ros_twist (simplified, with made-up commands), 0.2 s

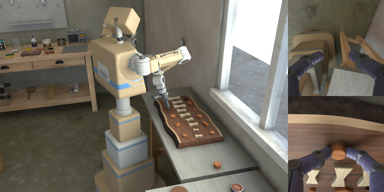R 268 -181 54, 29 -6 -95, 31 95 3, 17, tips 0 -13 143, 0 21 145. L 301 402 166, 0 0 -100, 100 -4 0, 40, tips 0 29 146, 0 -28 146. Base. Camera -691 -1562 996, 43 78 -45, 87 -50 -4

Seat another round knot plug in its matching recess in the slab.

right_twist: {linear: {x: 0.002, y: 0.002, z: -0.001}, angular: {x: 0.00, y: 0.00, z: 0.00}}
right_gripper: {position: 0.002}
right_thumb: {thumb_x: 0.000, thumb_y: -0.036, thumb_z: 0.037}
right_index: {index_x: 0.000, index_y: 0.043, index_z: 0.063}
left_twist: {linear: {x: 0.001, y: -0.002, z: 0.001}, angular: {x: 0.00, y: 0.00, z: 0.00}}
left_gripper: {position: 0.040}
left_thumb: {thumb_x: 0.000, thumb_y: 0.000, thumb_z: 0.000}
left_index: {index_x: 0.000, index_y: 0.000, index_z: 0.000}
cmd_vel: {linear: {x: 0.000, y: 0.000}, angular: {z: 0.00}}
